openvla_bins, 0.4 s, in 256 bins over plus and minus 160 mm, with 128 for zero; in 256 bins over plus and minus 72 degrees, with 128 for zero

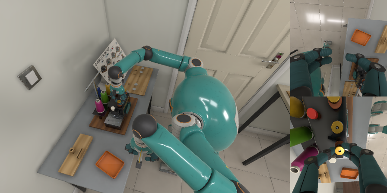R -171 30 941, -5 66 75, 96 25 -15, 15, tips 0 -16 146, 12 16 146, -12 16 147. L -13 240 595, -5 66 75, -97 -20 11, 30, tips 0 24 129, 12 -23 131, -12 -23 131. Base. Camera 918, 4 -66 -75

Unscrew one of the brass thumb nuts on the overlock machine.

128 129 127 133 72 65 1 128 128 128 128 128 128 128 128 128 128 128 128 128 128 128 60 128 128 128 128 128 128 128 128 128 128 128 128
